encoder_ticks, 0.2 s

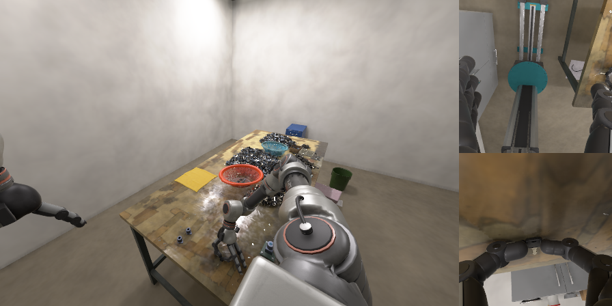R joints 64 73 -122 80 -42 44 -27, 377 -446 4, -9 50 -86, -99 1 11, 12, tips 0 -17 129, 23 102 129, 0 13 131, -23 102 129. L joints 107 5 -91 65 -75 97 -29, 557 -41 451, 0 0 -100, 0 -100 0, 126, tips 0 76 145, 23 -74 147, 0 -74 147, -23 -74 147. Torso joints 774. Base. Camera 100 -77 775, 49 -75 -44, -84 -54 0
2777,2877,659,2961,1572,2548,1745,12,0,-17,129,23,102,129,0,13,131,-23,102,129,3260,2103,1008,2790,1195,3150,1718,126,0,76,145,23,-74,147,0,-74,147,-23,-74,147,774,0,0,2048

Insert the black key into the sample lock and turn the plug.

2776,2876,659,2960,1574,2548,1744,0,0,-15,128,23,103,129,0,8,129,-23,103,129,3260,2103,1008,2789,1195,3150,1718,126,0,76,145,23,-74,147,0,-74,147,-23,-74,147,774,0,0,2048
